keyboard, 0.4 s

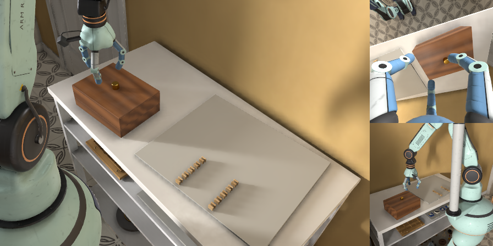R -207 601 808, 0 100 2, 5 -2 100, 77, tips 0 -47 146, 40 23 147, -40 23 146. Base. Camera 824, 4 71 71, 100 -5 0

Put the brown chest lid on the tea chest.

esc
